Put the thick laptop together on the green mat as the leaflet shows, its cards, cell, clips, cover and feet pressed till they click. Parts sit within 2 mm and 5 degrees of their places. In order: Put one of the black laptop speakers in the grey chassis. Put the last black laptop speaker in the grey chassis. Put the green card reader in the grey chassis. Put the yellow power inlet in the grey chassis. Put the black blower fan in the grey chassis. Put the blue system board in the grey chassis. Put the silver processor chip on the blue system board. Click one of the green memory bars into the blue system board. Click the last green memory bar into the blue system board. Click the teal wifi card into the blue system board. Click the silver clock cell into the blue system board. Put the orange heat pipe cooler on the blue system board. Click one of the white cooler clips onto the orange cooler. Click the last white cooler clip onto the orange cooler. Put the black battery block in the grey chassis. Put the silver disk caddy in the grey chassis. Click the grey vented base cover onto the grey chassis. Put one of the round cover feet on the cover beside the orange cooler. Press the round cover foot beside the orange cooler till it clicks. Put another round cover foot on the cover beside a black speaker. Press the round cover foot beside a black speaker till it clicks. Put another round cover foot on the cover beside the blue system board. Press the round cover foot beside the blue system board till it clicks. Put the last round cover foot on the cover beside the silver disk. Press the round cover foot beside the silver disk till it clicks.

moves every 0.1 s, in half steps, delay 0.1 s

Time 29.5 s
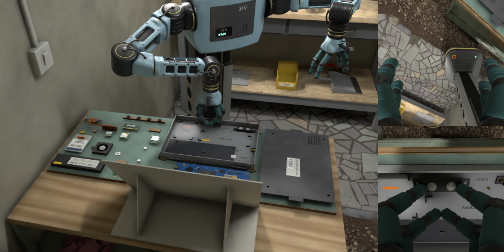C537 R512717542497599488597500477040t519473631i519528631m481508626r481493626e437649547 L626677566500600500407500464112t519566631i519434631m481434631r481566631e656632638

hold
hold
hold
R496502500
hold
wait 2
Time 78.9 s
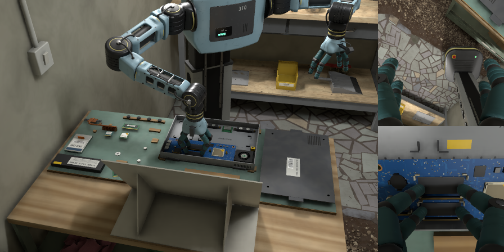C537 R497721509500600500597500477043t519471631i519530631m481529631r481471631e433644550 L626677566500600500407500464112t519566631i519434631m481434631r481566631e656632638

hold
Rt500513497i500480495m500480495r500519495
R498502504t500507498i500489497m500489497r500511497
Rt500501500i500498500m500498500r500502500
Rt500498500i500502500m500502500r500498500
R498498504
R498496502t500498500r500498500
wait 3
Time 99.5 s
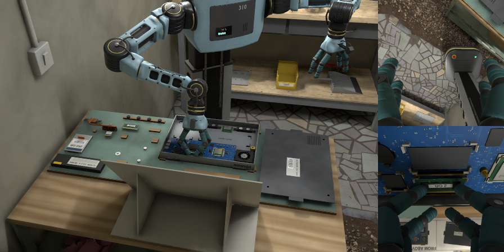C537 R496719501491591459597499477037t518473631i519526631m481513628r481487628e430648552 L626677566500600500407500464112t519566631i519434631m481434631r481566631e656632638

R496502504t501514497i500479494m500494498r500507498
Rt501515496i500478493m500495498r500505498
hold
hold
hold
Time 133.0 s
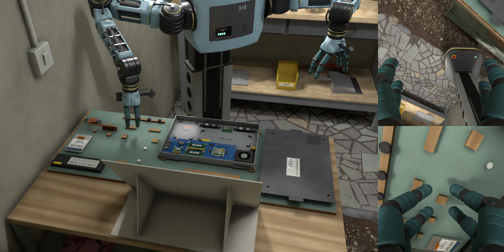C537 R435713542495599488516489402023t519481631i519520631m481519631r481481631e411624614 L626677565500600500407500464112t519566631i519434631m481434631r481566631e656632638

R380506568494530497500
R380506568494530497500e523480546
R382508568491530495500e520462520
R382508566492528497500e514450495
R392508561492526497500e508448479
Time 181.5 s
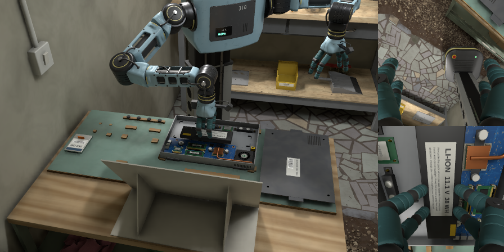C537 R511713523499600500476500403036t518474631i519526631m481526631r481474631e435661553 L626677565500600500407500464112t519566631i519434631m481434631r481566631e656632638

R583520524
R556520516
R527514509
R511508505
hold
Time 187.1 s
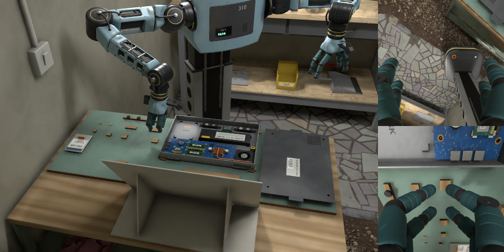C537 R459711530485599504476500403012t518486631i519514631m481514631r481486631e413628576 L626677566500600500407500464112t519566631i519434631m481434631r481566631e656632638

R360502510501500512500
R360504510503500510500
R360506510503500510500
R360506510503500510500
R360508510501500512500
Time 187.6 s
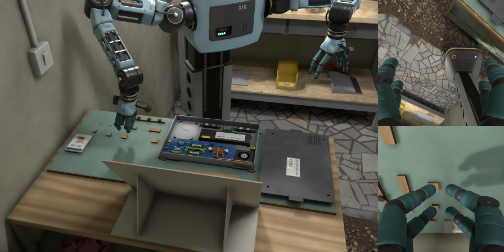C537 R430712531478597506476500403012t518486631i519514631m481514631r481486631e413615587 L626677566500600500407500464112t519566631i519434631m481434631r481566631e656631638

R360510510501500512500
R363512512501498512500
R364514512501498512500
R372516511501498510500
R382516510503500510500
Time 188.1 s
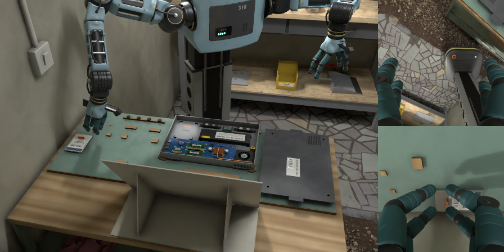C537 R400714533471595507477500403012t518486631i519514631m481514631r481486631e414611590 L626677566500600500407500464112t519566631i519434631m481434631r481566631e656632638

R408514507 L500502504
R434510507501500506500
R464506504
hold
R498502502500500502500
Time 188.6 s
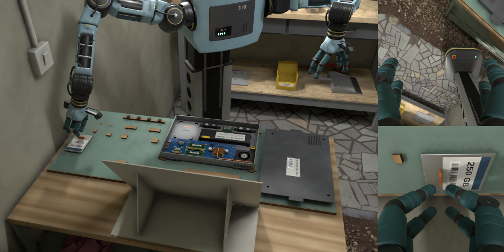C537 R383716534468594508477500403012t518486631i519514631m481514631r481486631e413613589 L626677565500600500407500464112t519566631i519434631m481434631r481566631e656632638

hold
hold
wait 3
R502500504
hold
R502500504
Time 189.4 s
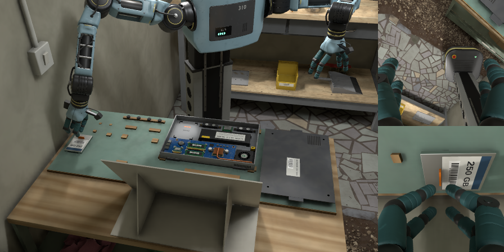C537 R384716534467594508477500403012t518486631i519514631m481514631r481486631e413613588 L626677566500600500407500464112t519566631i519434631m481434631r481566631e656632638

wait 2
R500510504
R502520504
R502524504
R500524502
R500518502
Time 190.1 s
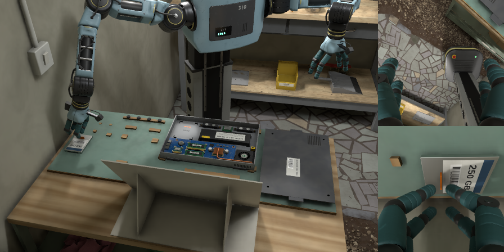C537 R384718534467594508477500403012t518486631i519514631m481514631r481486631e413615587 L626677566500600500407500464112t519566631i519434631m481434631r481566631e656632638

R500514504
R500508504
hold
hold
hold
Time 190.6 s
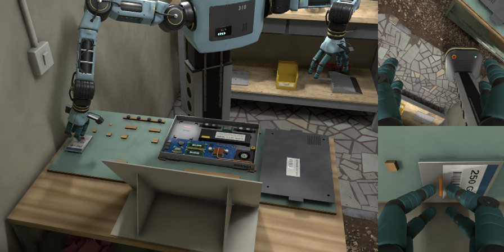C537 R384721534467594508477500403012t518486631i519514631m481514631r481486631e413616586 L626677566500600500407500464112t519566631i519434631m481434631r481566631e656632638

Rt500505500i500495500m500496500r500505500
hold
Rt500505500m500496500r500505500
Rt500505500i500495500m500496500r500505500
Rt500505500i500495500m500496500r500505500
Rt500499500i500495500m500496500r500505500
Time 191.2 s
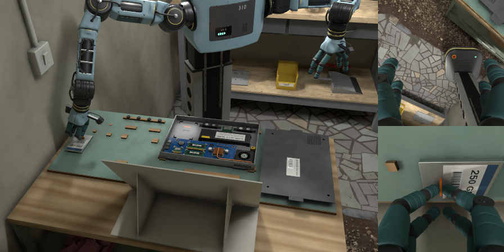C537 R384721534467594508477500403001t518492631i519509631m481509631r481492631e413616586 L626677566500600500407500464112t519566631i519434631m481434631r481566631e656632638

Rt500499499i500500499m500496500
Rt500505498i500494497m500496498r500504498
Rt500512495i500487493m500488493r500512493
Rt500516493i500479489m500481489r500520488
Rt500516493i500478488m500480489r500521488
Rr500520488
Rt500512494i500481490m500484491r500517491
Rt500508496i500487494m500490495r500510495
Rt500506497i500489495m500492496r500508496
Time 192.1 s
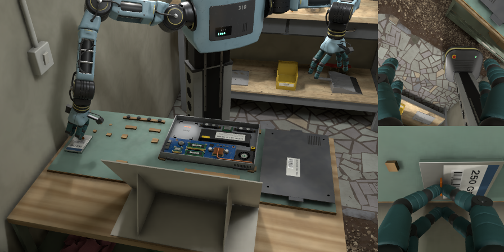C537 R384721534467594508477500403000t518493631i519507631m481507630r481495630e413616586 L626677566500600500407500464112t519566631i519434631m481434631r481566631e656632638

Rt500507497
R500500502
R500488502
R500474502
R504458504
R510450503
R530456501498500500500t500508497i500488495m500490496r500510496
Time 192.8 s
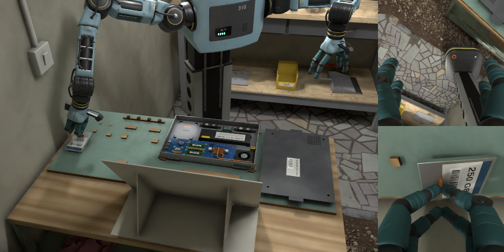C537 R384717534467594508477500403000t518493631i519508631m481507630r481495630e413614588 L626677565500600500407500464112t519566631i519434631m481434631r481566631e656632638

R556470496t500508496i500488494m500488494r500512494
R586484493496500500500t500509496i500486493m500486493r500514493e500506496
R608492493t500510495i500484492m500484492r500516491
R622494496496500500500t500512494i500482490m500482491r500518490
R631492499496500500500t500514493i500479488m500480489r500520488
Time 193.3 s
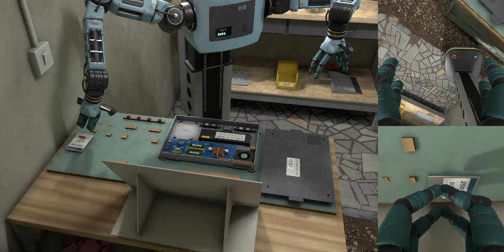C537 R399711532466594506477498403000t518495630i519506631m481506630r481496630e414610591 L626677566500600500407500464112t519566631i519434631m481434631r481566631e656632638

R633492505496500500500
R634492509496500500500t500511495i500483491m500484492r500516491
R634494513496500500500t500504498i500493497m500494497r500506497
R632494515496500500500t500501499i500498499m500499499r500501499
R633494519496500500500t500500499
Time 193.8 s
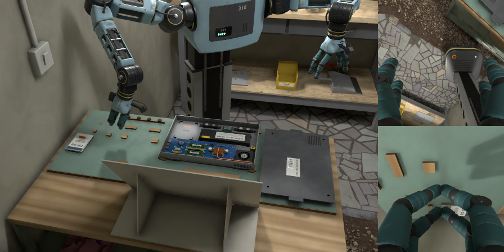C537 R428709533465594504477495403000t518494631i519506631m481507630r481495630e414612588 L626677566500600500407500464112t519566631i519434631m481434631r481566631e656632638

R631494525496500500500i500498498
R630494529
R630494533496500498500
R628494535496500498500
R627496539496500500500i500497499
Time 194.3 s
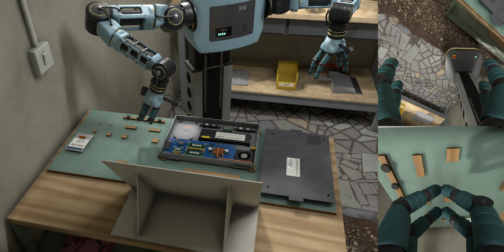C537 R456707538465594501477492403000t518493630i519507630m481508630r481494630e413624578 L626677566500600500407500464112t519566631i519434631m481434631r481566631e656632638

R623498544496500500500
R619502544e572658416
R605506544498500500500e581632425
R586512537498500500500e578598436
R557528526e560562456
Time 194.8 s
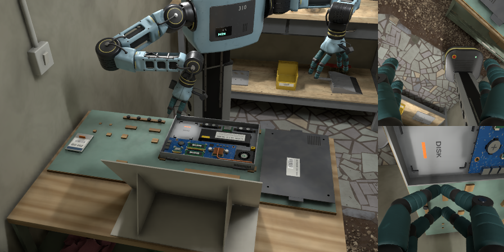C537 R481707546464593498477490403000t518493630i519507630m481508630r481494630e422652563 L626677566500600500407500464112t519566631i519434631m481434631r481566631e656632638

R532544517e540540474
R511550509t500502500r500503499
R503544506m500497499
R498530504t500502499
Rt500502499
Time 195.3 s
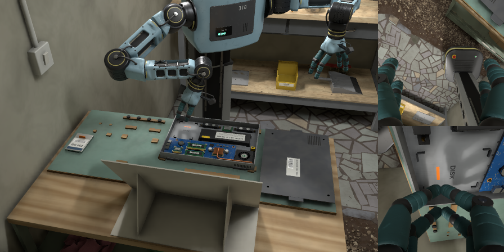C537 R486715548464593498477489403000t518493631i519507630m481508630r481494630e429660559 L626677566500600500407500464112t519566631i519434631m481434631r481566631e656632638

R498506502
Rt500502499
hold
Ri500496499
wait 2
R496502502
Rr500504498
hold
